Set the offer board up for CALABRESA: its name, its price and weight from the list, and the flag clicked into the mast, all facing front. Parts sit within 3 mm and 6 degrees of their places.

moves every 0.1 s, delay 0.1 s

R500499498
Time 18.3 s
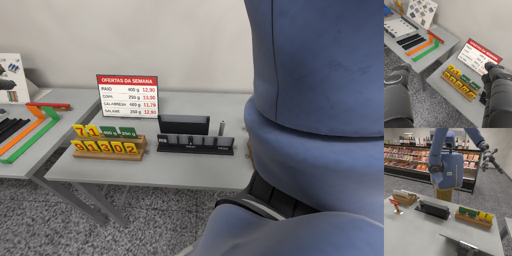C543 R387534308466556576583481552152t500408677i515590678m485590678e491422289 E459543

B496500496
B487502485
B474504470
B461506455
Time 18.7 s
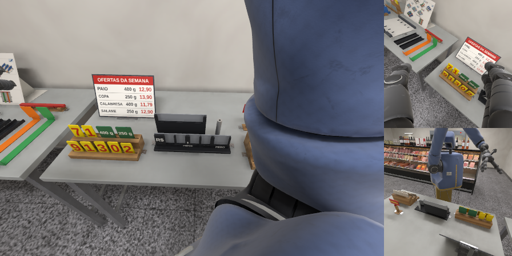C543 R388535308466556575584481552152t500408677i515590678m485590678e493422287 E459543

B451507443
B444509434
R499500500 B439510429
B437511427
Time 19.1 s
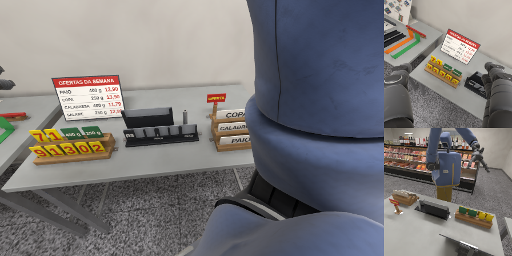C543 R388534308466556576584481552152t500408677i515590678m485590678e491422288 E459543

B439511429
B444510434
B451508443
B460505455
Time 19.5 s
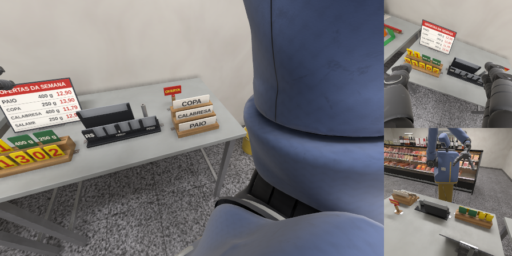C543 R387534308466556576583481552152t500408677i515590678m485590678e490422290 E459543

B473503469
B486502485
hold
hold
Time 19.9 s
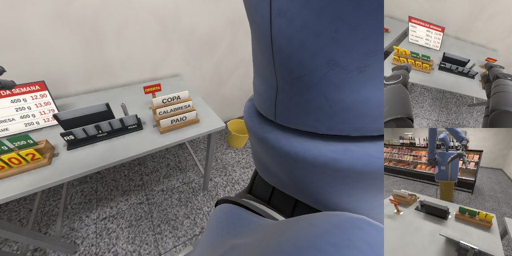C543 R387534309466556576583481552152t500408677i515590678m485590678e490422290 E459543

hold
hold
hold
hold
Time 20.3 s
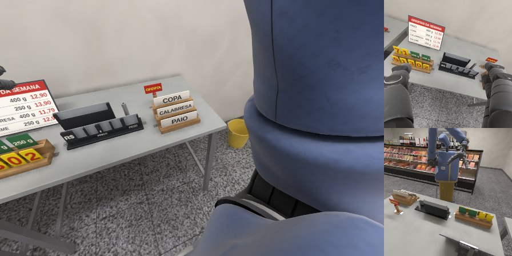C543 R388534308466556576584481552152t500408677i515590678m485590678e491422289 E459543

hold
hold
E504499
E523494
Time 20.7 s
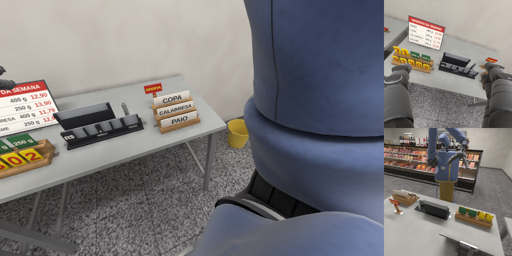C543 R388534309466556576584481551152t500408677i515590678m485590678e491422289 E459543

E554486
E588477
E614470
E623467
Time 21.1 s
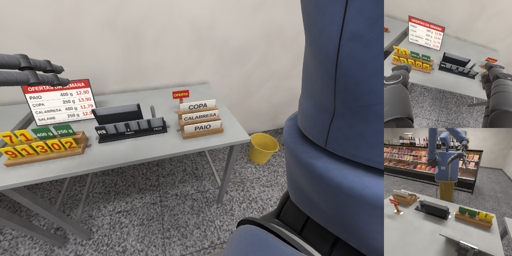C538 R416536338490556582595481524152t500408677i515590678m485590678e509424288 E477538

E614470
E588477
hold
hold
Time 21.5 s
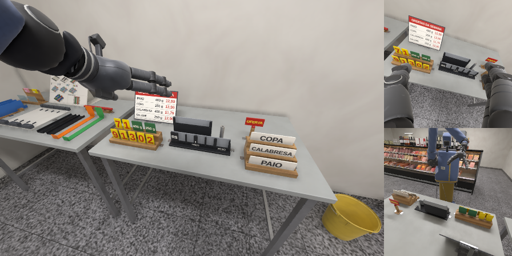C532 R467538361524556579597481484152t500408677i515590678m485590678e532426278 E500532

hold
hold
hold
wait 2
R507500499500501503500t500506500i500494500m500494500
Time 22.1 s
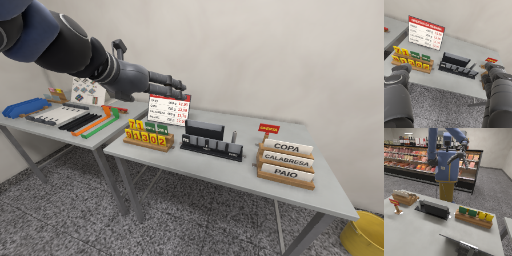C531 R471538362527556578596481481152t500408677i515590678m485590678e534426277 E502532

R516502500500503507500t500512500i500488500m500488500
R527504502500505512500t500511500i500489500m500489500
R534506502500506515500t500510499i500490499m500490499
R538507502500507516500t500507499i500490499m500490499e554501513
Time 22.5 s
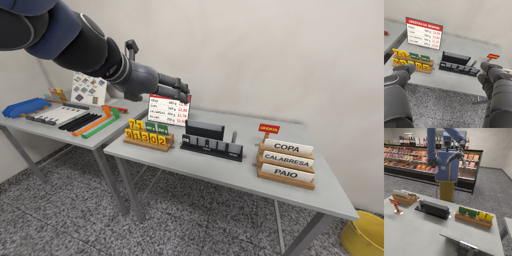C531 R479540363523559577597494476136t500420677i515578679m485578679e549426282 E502532

R539507502500507517500t500506500i500489500m500489500e557503510
R539507502501507517500t500506500i500488500m500488500
R539508503500507517500t500507500i500488500m500488500
R538508503499508517500t500508500i500488500m500488500
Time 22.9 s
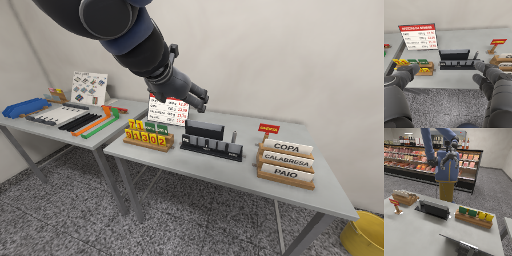C531 R496544364515563576592518466114t500428677i515565678m485565678e574428287 E502532

R538508503499508517500t500508500i500488500m500488500e562515506
R538509502499508516500t500508500i500488500m500488500e562517504
R538509502498509515500t500509500i500488500m500488500e564520504
R538510502497509516500t500509500i500488500m500488500e565525503
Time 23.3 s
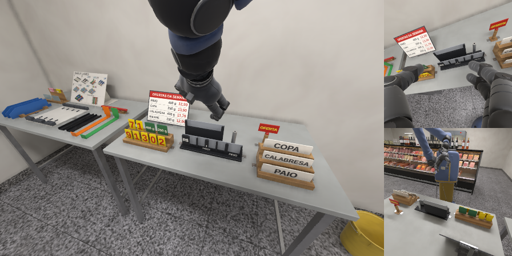C532 R512548365508567573580539455090t500438677i515550678m485550678e600435288 E502532

R538511503497509516500t500510500i500488500m500488500e567529500
R539512503497508516500t500509500i500488500m500488500e568533497
R538512503497508516500t500511500i500488500m500488500e568537494
R539512502497509516500t500512500i500488500m500488500e567541492
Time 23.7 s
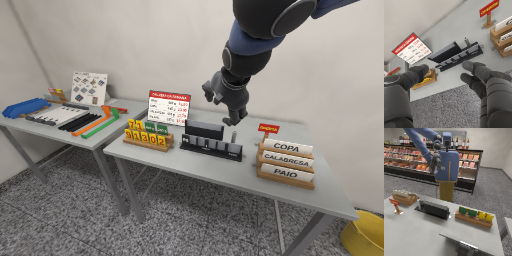C532 R529553367500572570562555444064t500449677i515536678m485536678e628448287 E502532

R538513502497509515500t500512500i500488500m500488500e566545489
R538513503496509515500t500512500i500488500m500488500e563547485
R538514503495510515500t500512500i500495500m500495500e560549482
R538514503495510515500t500512500i500495500m500495500e557552480
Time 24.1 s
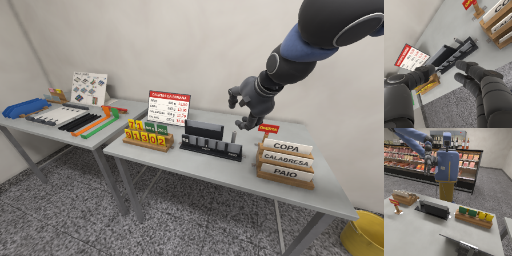C532 R545559369492574566540563434035t500464677i515522678m485522678e653467281 E502532

R538515503495510514500t500512500i500497500m500497500e554555479
R539515503495510514500t500502500i500499500m500499500e551557475
R538516503494510515500t500509497i500491497m500491497e547558472
R538517502494510515500t500504500i500499500m500499500e543559470
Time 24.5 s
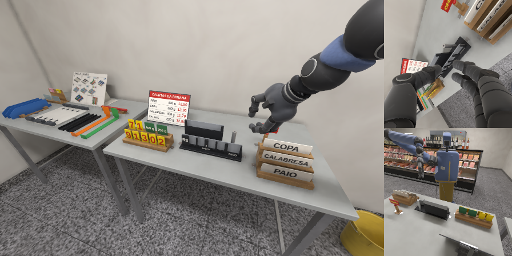C532 R562566370485577562515564425022t500475677i515519678m485519678e674489270 E502532

R538517502494510514500e539561471
R537517503494510513500t500500501i500502501m500502501e534564476
R537517503493510512500t500511496i500491497m500491497e528559477
R537518503492510512500t500502500i500501500m500501500e523552474
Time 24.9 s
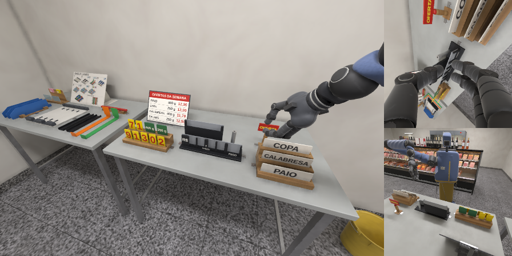C531 R578574372477578557491557418015t500479676i515517678m485517678e687514260 E502532

R537519503492510513500e519547471
R537520503492510513500
R537519503492511513500t500498501
R531518503492511513500
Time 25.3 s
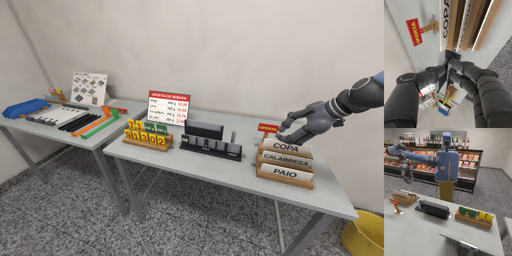C531 R594583373469580552468543415013t500482676i515517678m485517678e694532250 E502532

R524518502492510512500
R519525501495507507500
R517532501
R511531500
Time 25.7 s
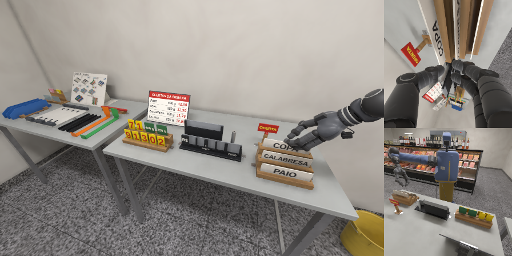C531 R605593374464580548453529417014t500481677i515518678m485518678e696542244 E502532

R505524499500500500500
R500512499
R499503499
hold
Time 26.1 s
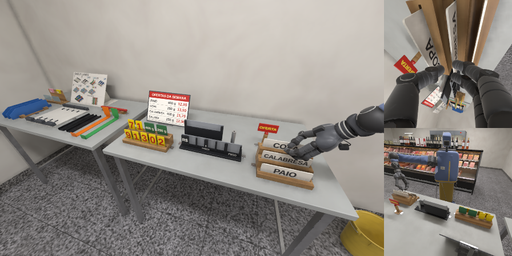C531 R607602375463580548453529417014t500481677i515518678m485518678e696545242 E502532

hold
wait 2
R498497499
R498497498
hold
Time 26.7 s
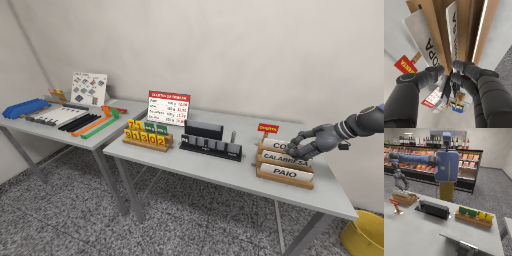C531 R607602375464580548453529417014t500481677i515518678m485518678e696545242 E502532

hold
R499504499
R500510500
R500514500
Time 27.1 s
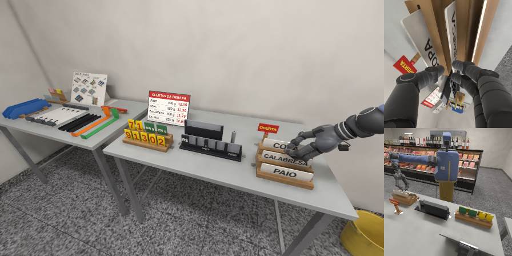C531 R607604375464580548453529417014t500481677i515518678m485518678e696546242 E502532

R499515499
R499514499
R499513499
R499512499
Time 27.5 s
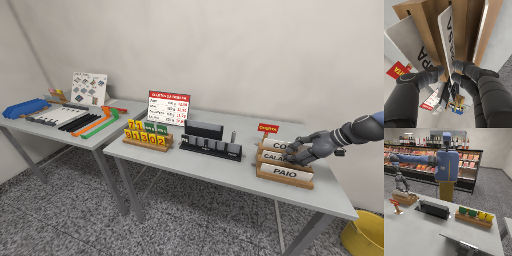C531 R607611375464580548453529417014t500481677i515518678m485518678e696548242 E502532

R499510499
hold
Rt500497501
R499499500
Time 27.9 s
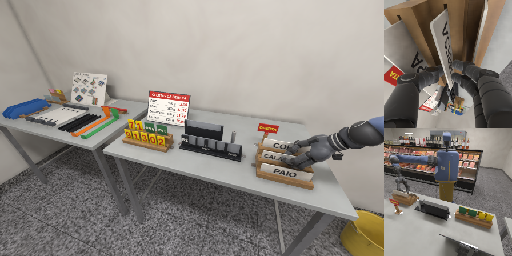C531 R607614375464580548453529417012t500483676i515518678m485518678e697549242 E502532

Rt500496501
Rt500501501i500497500m500497500
Rt500503501i500496500m500496500
Ri500496500m500496500
Rt500504500i500496500m500496500
Rt500505500i500496500m500496500
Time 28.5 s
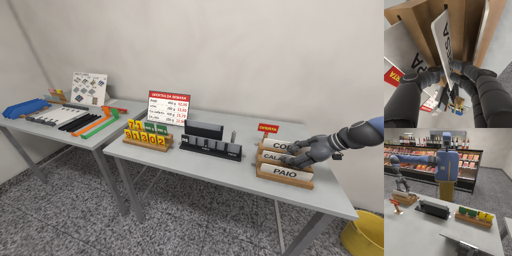C531 R607614375464580548453529417005t500486677i515514678m485514678e696549242 E502532

Rt500502500i500496500m500495500
Rt500503499i500498499m500498499
Rt500509495i500493497m500493497
Rt500516492i500489495m500489495
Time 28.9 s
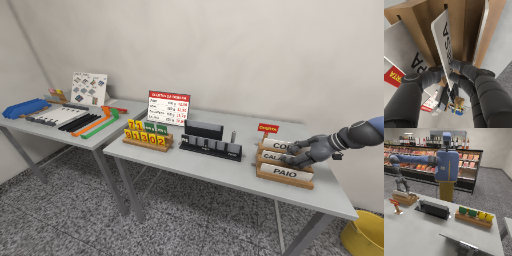C531 R607614375464580548453529417002t500488677i515512678m485513678e696549242 E502532

Rt500516491i500488494m500487494
R499497499t500516492i500487494m500486494
R499489499i500488495
R499479498
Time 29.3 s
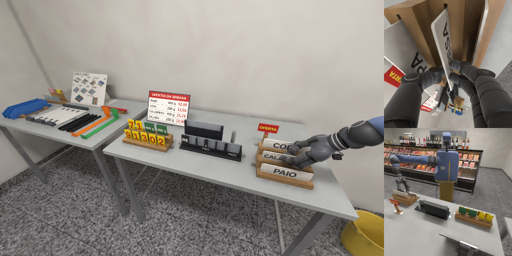C531 R607613375463580548453529416000t500489676i515511677m485512678e696548242 E502532

R498469496500500500500
R497461494499499500500
R496457492
R495455492499499500500
